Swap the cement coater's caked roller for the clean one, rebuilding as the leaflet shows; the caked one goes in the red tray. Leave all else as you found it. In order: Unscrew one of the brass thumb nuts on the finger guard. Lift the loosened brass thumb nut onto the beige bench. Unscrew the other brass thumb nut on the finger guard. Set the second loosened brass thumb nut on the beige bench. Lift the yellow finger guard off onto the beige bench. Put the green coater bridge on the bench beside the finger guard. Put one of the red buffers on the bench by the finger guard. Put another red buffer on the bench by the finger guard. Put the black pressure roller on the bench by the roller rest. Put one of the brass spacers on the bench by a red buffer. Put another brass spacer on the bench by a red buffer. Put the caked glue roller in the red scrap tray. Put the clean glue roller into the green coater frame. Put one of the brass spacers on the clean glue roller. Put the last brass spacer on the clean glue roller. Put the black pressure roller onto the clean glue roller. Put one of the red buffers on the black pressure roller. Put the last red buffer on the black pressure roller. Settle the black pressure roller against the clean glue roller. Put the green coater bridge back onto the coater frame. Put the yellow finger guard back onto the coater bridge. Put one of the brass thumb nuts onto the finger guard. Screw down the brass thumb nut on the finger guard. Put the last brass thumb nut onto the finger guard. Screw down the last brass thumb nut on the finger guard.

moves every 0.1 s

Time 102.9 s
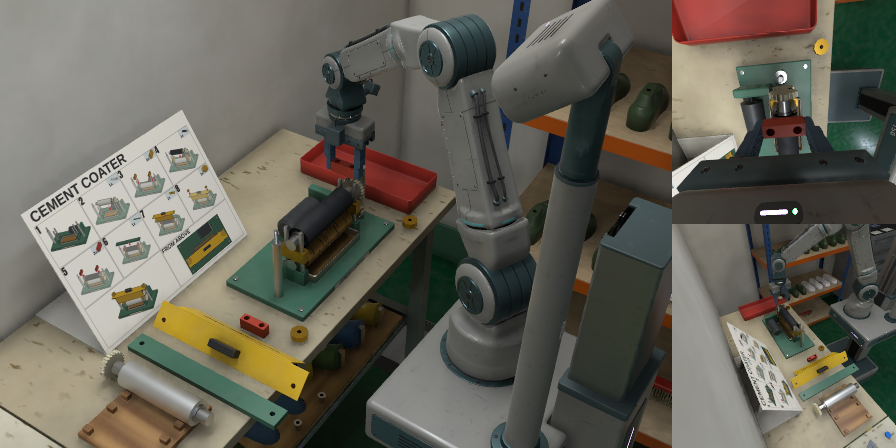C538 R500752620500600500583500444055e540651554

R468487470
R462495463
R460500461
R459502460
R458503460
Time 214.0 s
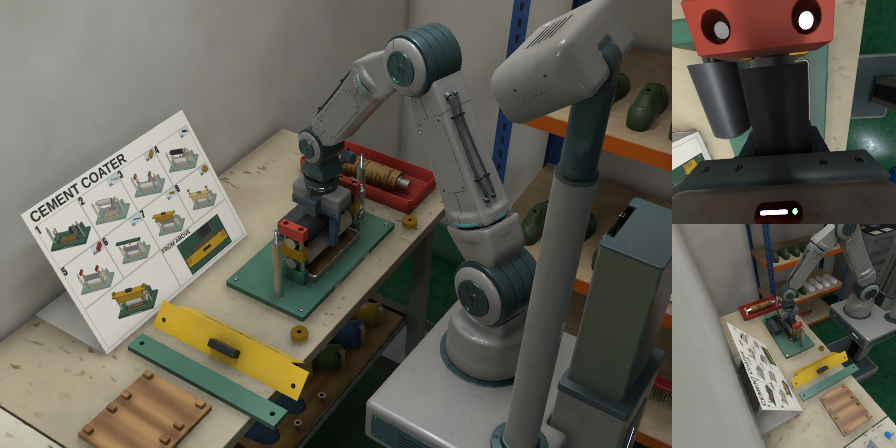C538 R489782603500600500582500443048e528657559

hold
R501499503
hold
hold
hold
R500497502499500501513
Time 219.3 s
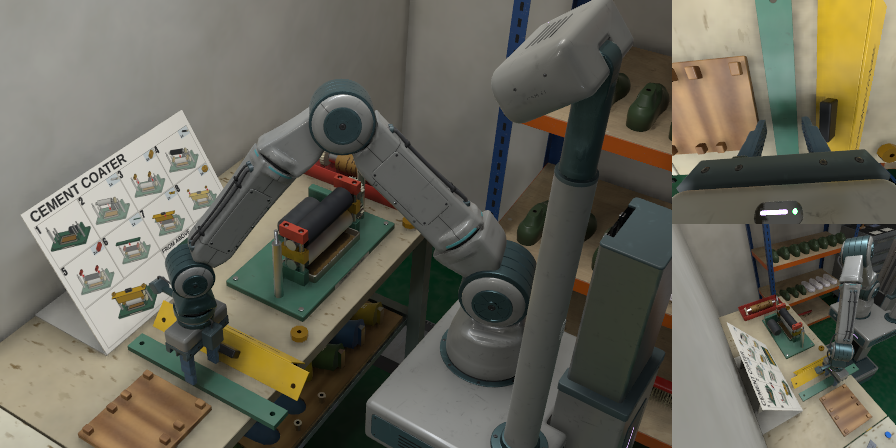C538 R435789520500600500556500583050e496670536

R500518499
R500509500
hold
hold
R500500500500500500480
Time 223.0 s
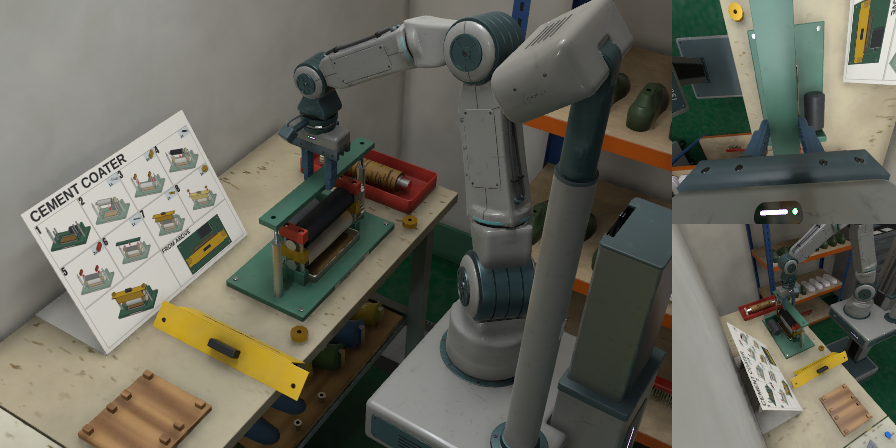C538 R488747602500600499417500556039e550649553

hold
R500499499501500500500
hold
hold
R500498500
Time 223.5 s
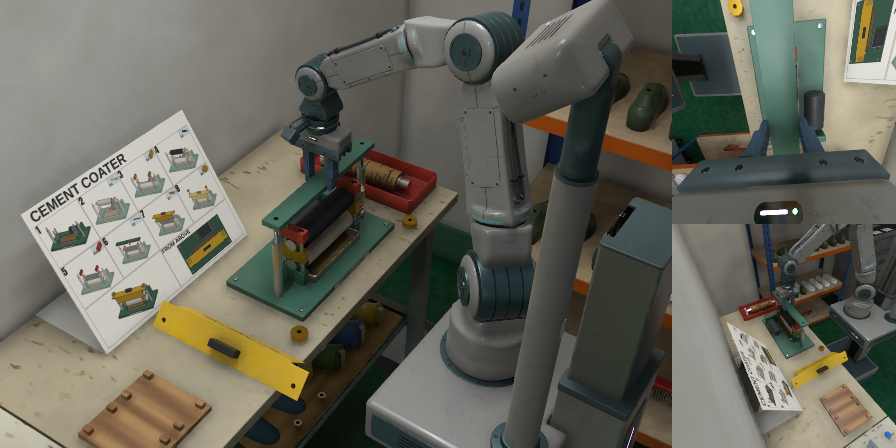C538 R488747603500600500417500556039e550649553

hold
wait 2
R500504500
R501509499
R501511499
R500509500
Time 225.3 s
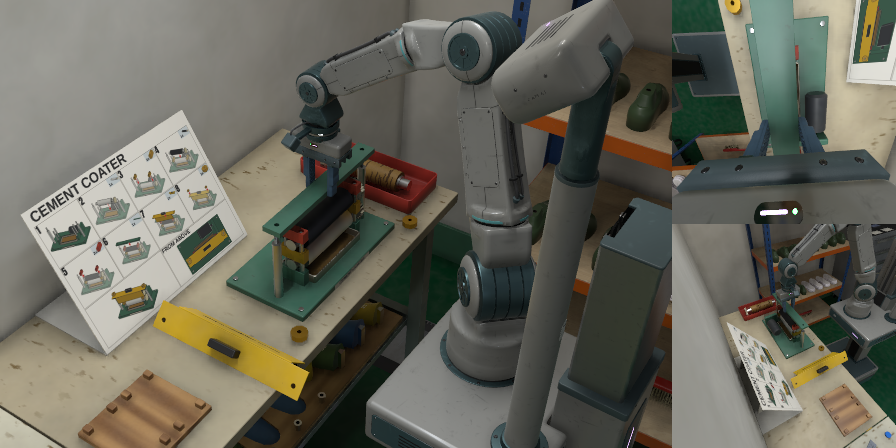C538 R489751603500600500417500556039e549650555

R500502499
hold
R499501499
R498501499
R498501500
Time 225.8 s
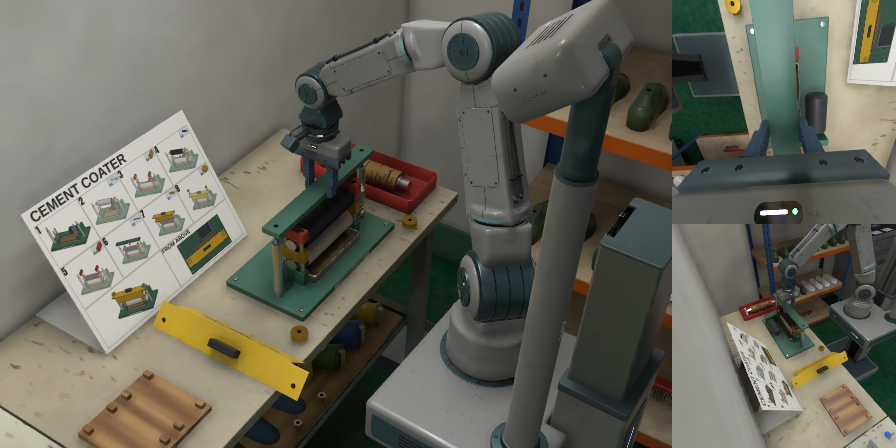C538 R488752602500600500417500556039e549650555

R500500501
R501500501500500500500
R501501500501501500500
R500502500502501499500
R500502501502501499500
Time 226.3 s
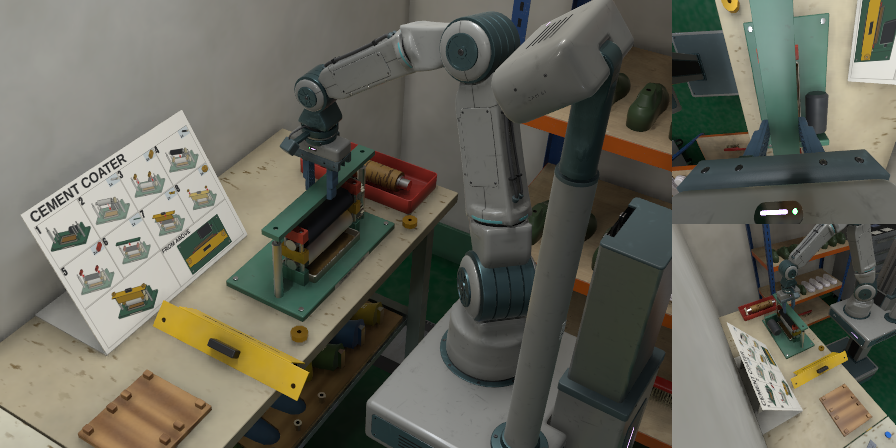C538 R488752602501600501417500556039e549650555

R500502501502501499500
R501502501502501499500
R501502501502501499500
R501502501502500499500
R501502501
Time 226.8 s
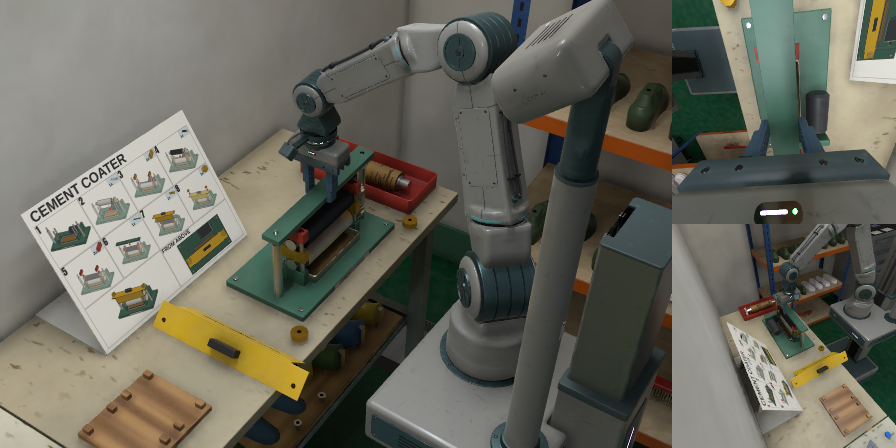C538 R488754602502600503417500556039e548650555

R501502501
R501502501501500499500
R501501501502500499500
R501501501
R501501501
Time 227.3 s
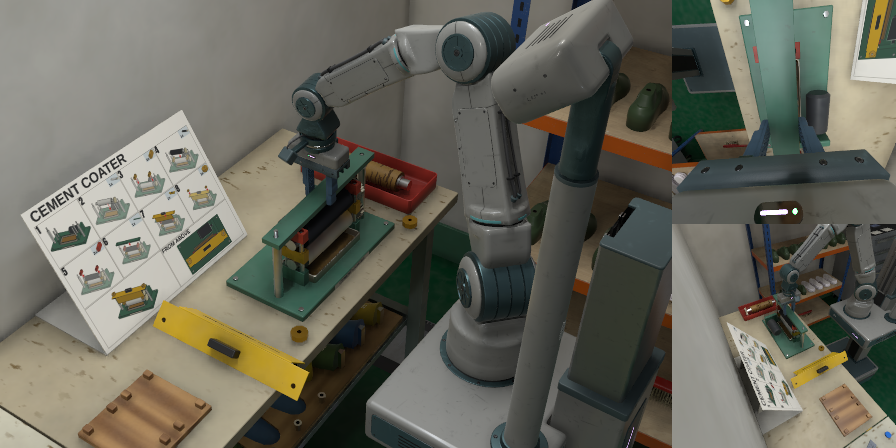C538 R488756602503600505417500556039e547650556

R501502501502501499500
R501502501
R501502501
hold
R500502501
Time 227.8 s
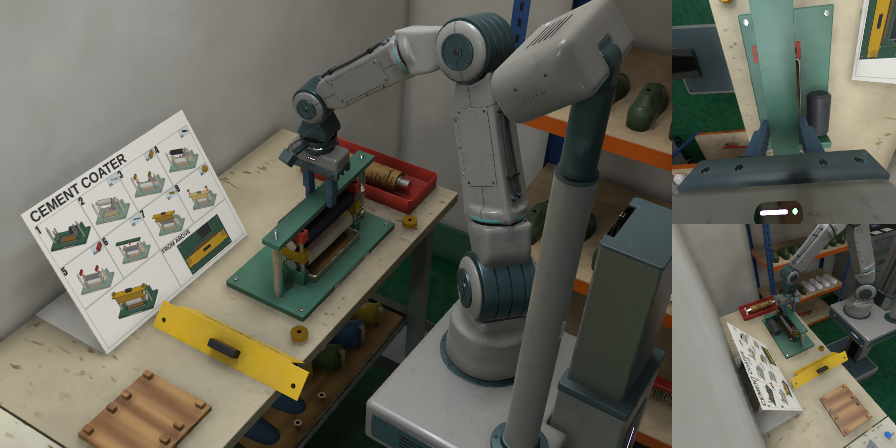C538 R489757602502600504418500557039e547651556

R500501501501500500500
R500501500
R501501500500500500500
R501501500500500500500
R500501500
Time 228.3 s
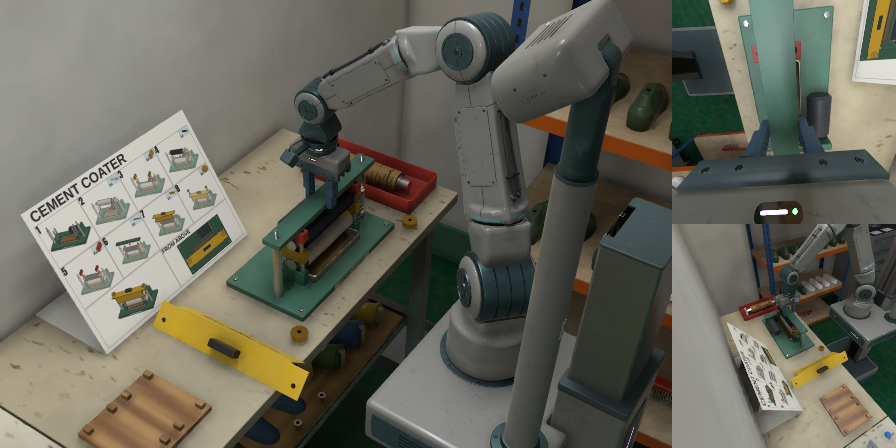C538 R488758602501600503417499556039e547651557

hold
R500501500
hold
R500502500501501500500
R500501500501501500500
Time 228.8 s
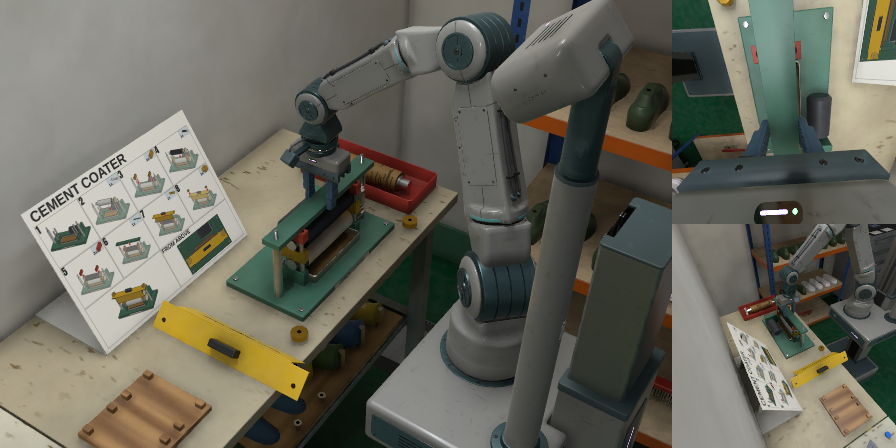C538 R488759602500600503417499556039e547651558

R500501500500501500500
R500502500
R500502500500500500500
R500503500
R500503500501500499500
R501502500
R500499500500500500500
hold
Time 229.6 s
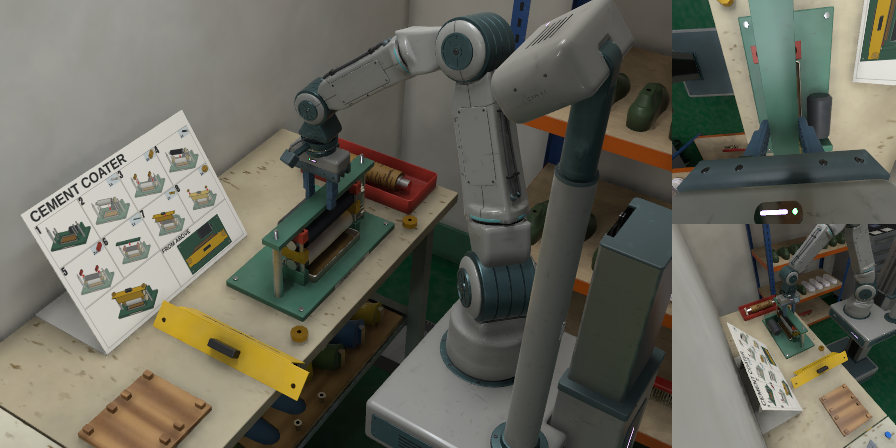C538 R488759602501600502417499556039e547651558

hold
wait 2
R500499500500500500511
R500500500
R500500500
R500499500
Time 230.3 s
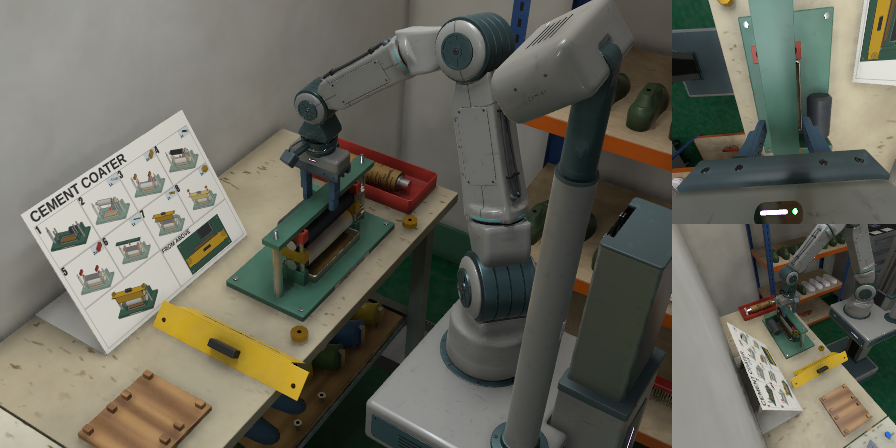C538 R488759602501600502417499556050e547651558

R500496500
R500487500
R499478499
R496475492502500499500
R490480484504500498500
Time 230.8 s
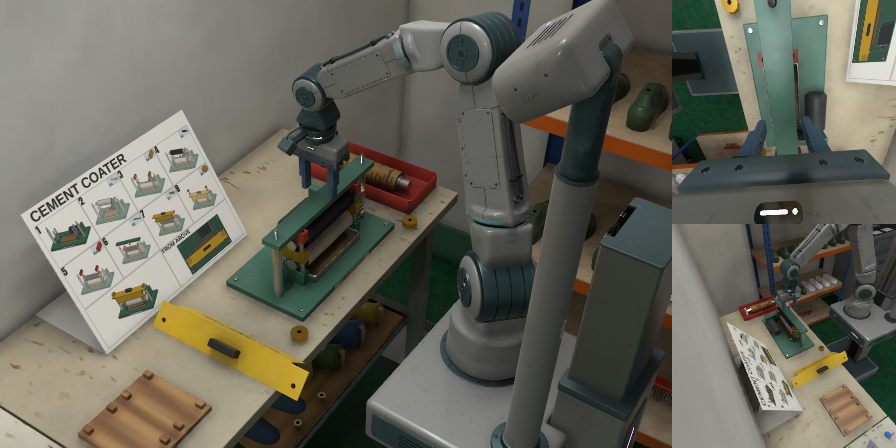C538 R488751601501600503418499557050e548649553

R483489472507500495500
R477497463509500494526
R474503458510500493500
R473506456510500493500
R473508456510500493500
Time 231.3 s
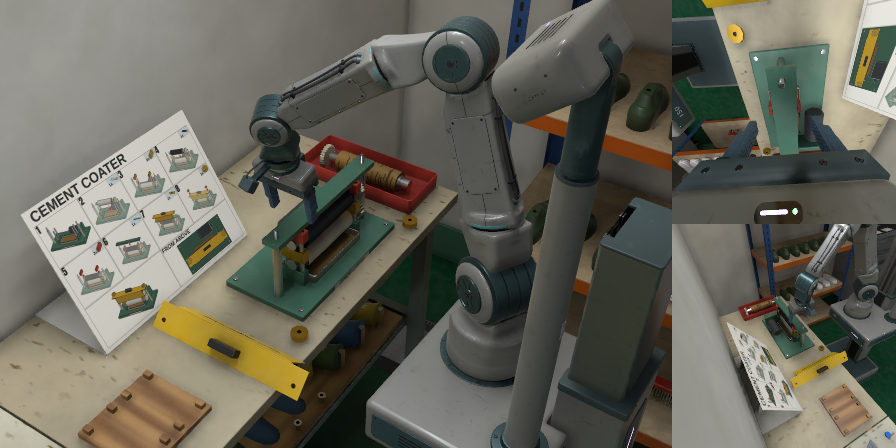C538 R476749583512598518417500556076e540648545

R473507456510500494500
R473506457511500494500
R473507457511500494500
R473507456510500493500
R473508456510500493500
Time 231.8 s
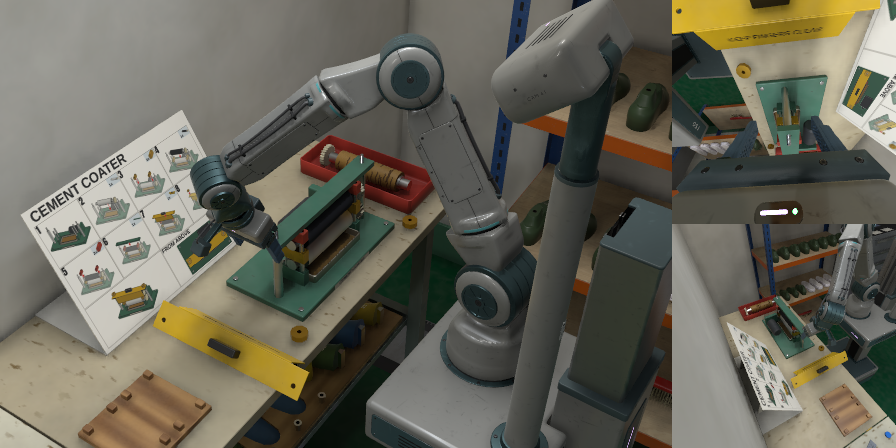C538 R459753557525589538417500556076e522654544

R473509457510500494500e453524492
R473511457510500494500
R474514458510500494500
R475518458510499494500
R476525461509499494500
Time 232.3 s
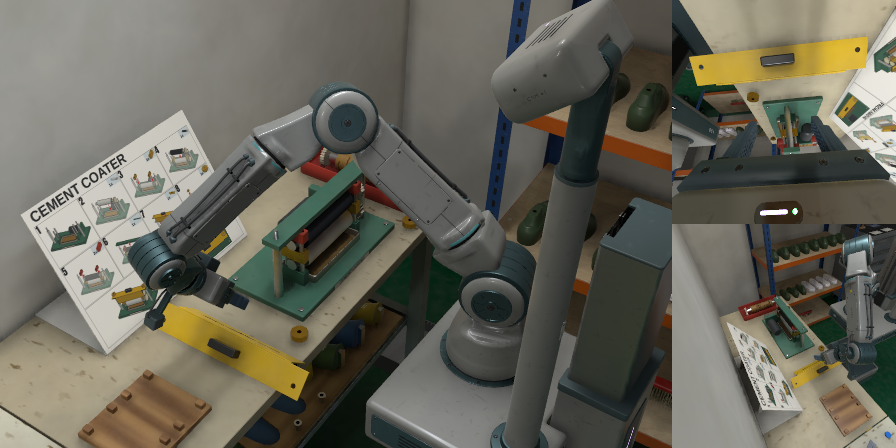C538 R445761535535577554417499556076e496669536

R479531466508500495500
R485537476505500496500
R492539486503500498500
R497533495
R499524499
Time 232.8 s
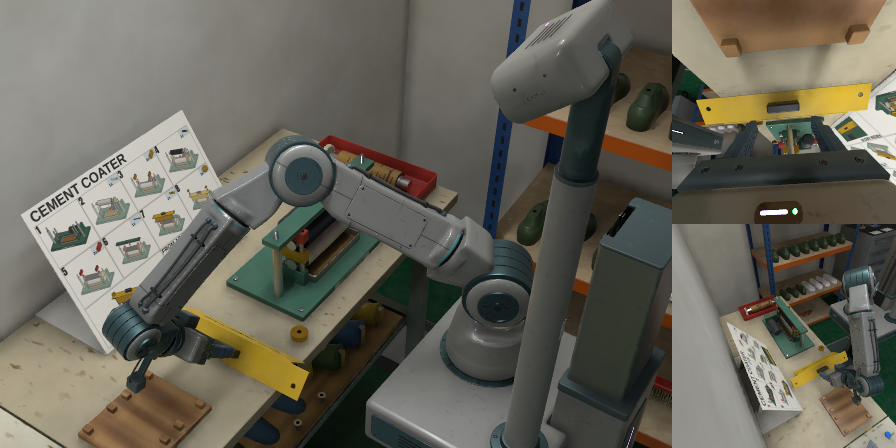C538 R439779526539571559417499556076e480686526

R500512500
hold
R500500500
hold
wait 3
R504506506e499502507
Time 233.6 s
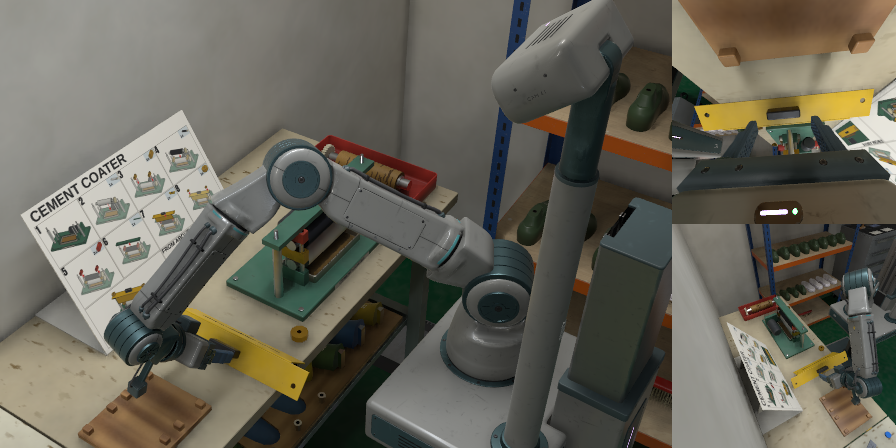C538 R439781526539571559417499556076e479688526

R509513511500499499500
R512518516
R511518516
R509515514
R506511509
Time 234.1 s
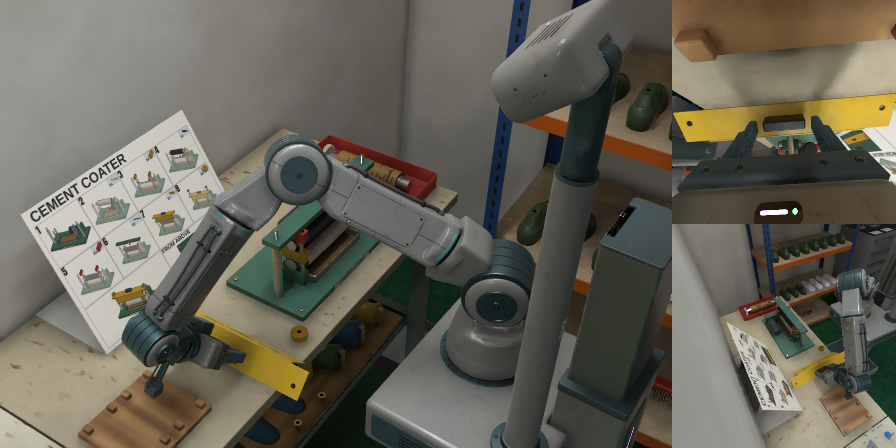C538 R444789533539571559417500555076e479689531

R503506504
hold
hold
R500500500500500500474
hold
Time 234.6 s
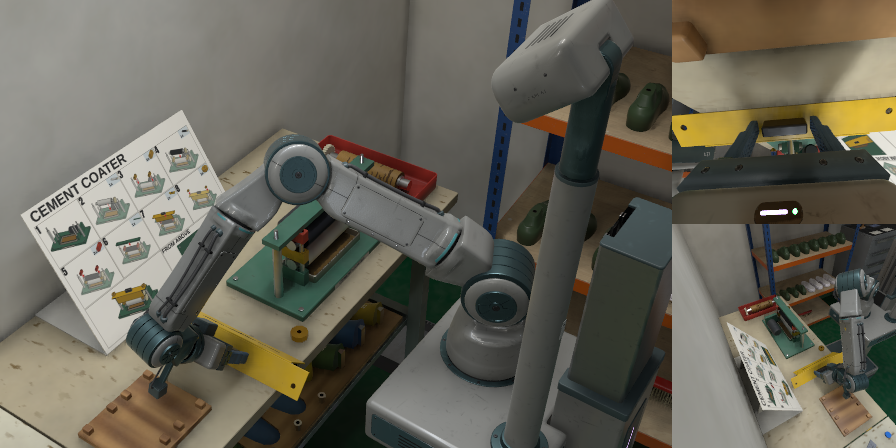C538 R445790534539571559417500555073e479690532

hold
hold
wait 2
R500486500
R500472500
R501456500
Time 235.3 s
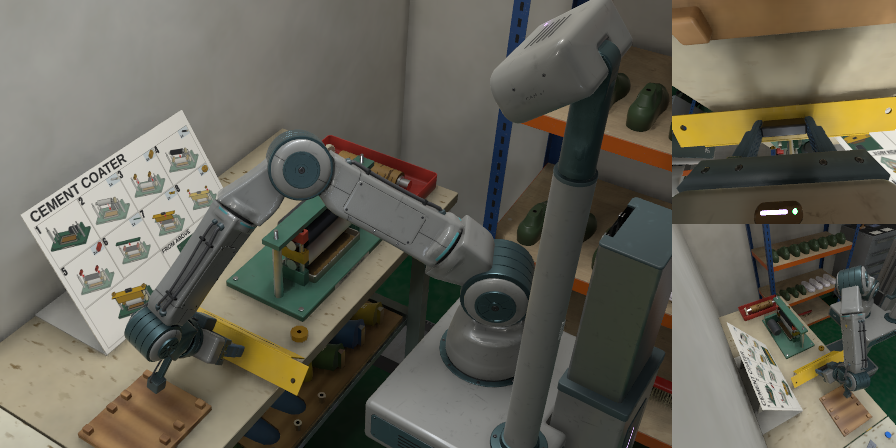C538 R445785534539571559416500555059e481686532

R501448500501500500500
R500444500
R500444501e521476501
R501446502500501500500
R503449505499503501500
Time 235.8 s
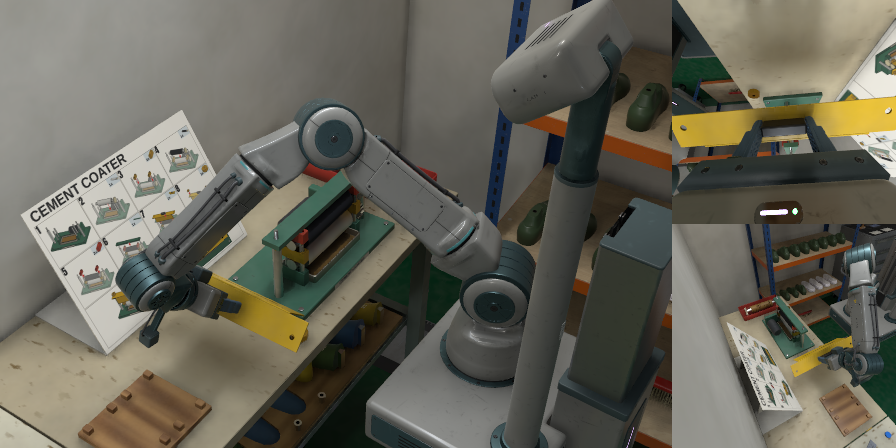C538 R445757534539571559417500555059e492672532

R510455512497509502500
R517463521495515504500
R523472531493521506500
R527479536492525508500
R528486539492527510500
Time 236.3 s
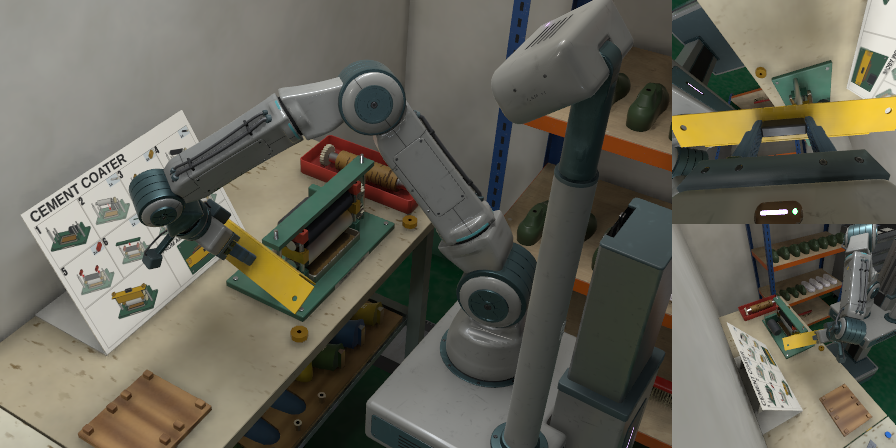C538 R453740544545579541433500574059e508660538

R528490540493527511500
R527494541494528512500
R527496542495528513500
R527497543497528513500
R527497543498528514500
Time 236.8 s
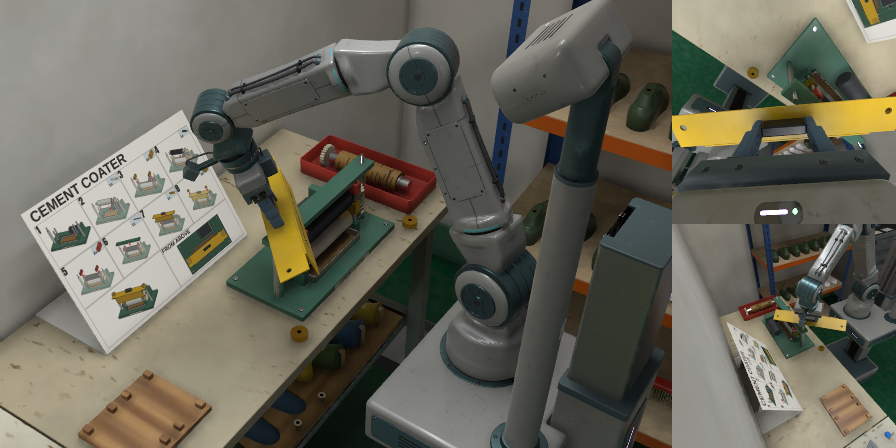C538 R469737568536593507483499599059e528651544

R526497543499528514500
R525497545501528514500
R525498545502528513500
R524499544503527513500
R522501540504524511500
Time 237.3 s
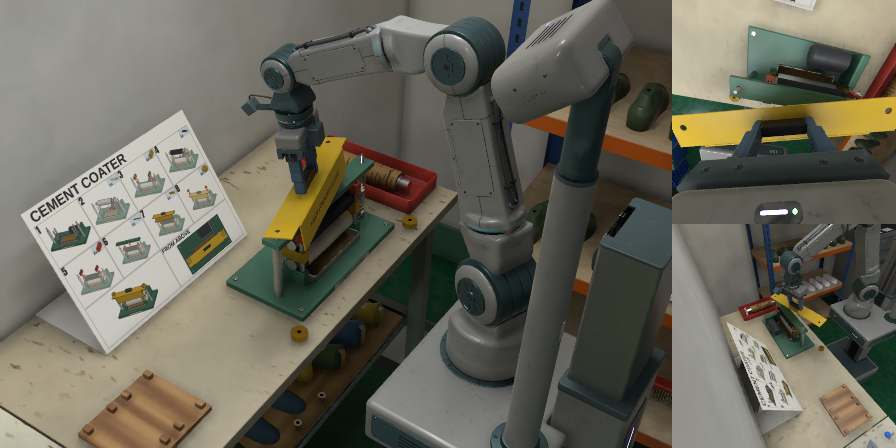C538 R482736589514599496530500595059e542647542

R519504533505520509500
R513510523504514506500
R508516515502509504500
R503519507
R501518502500501500500
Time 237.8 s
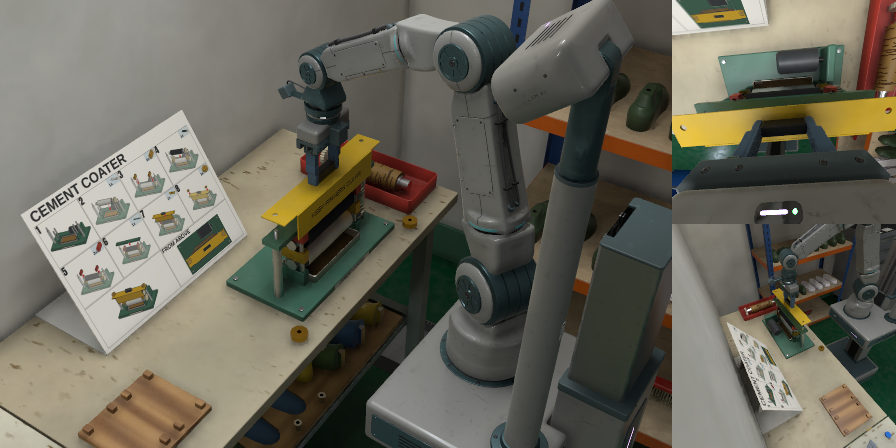C538 R490743602500600500556500583059e545647544

R500511499
hold
hold
hold
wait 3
R501504500501501500500
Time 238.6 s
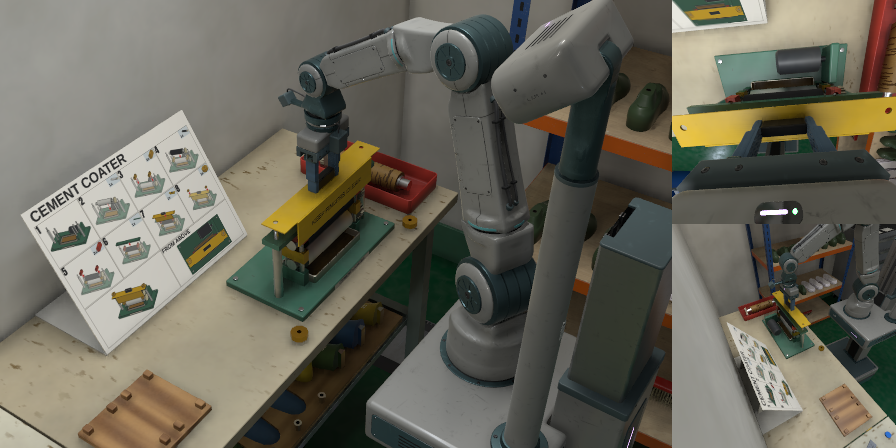C538 R490746602500600500556500583059e544647545

R501510499
R501513499
R500511500
R500506500
hold
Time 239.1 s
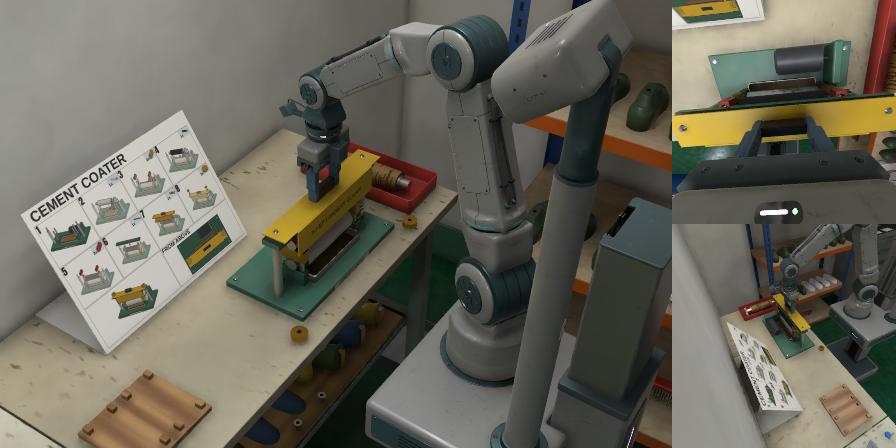C538 R490751602500600501556499583059e543648547

hold
hold
R500503500
R500507500e501501506
R500508500
R501506500
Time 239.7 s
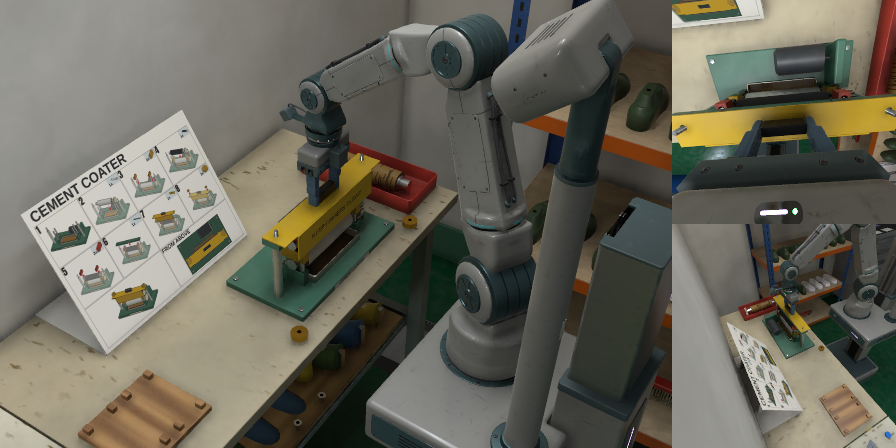C538 R490754602500600501556499583059e543648548

hold
R500501500500500500500
hold
hold
R500501500500500500517
hold
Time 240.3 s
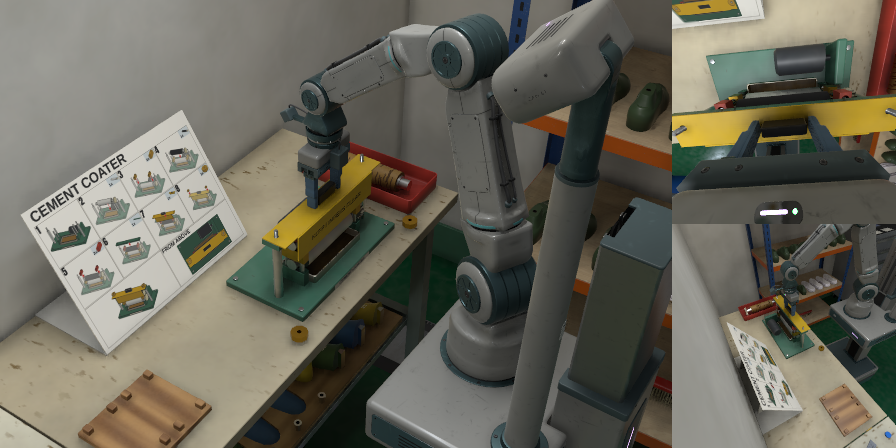C538 R490754602499600501556499583076e543648548

R500500500
R500497500
R500486500
R500475499500499500500
R500471494500496500500
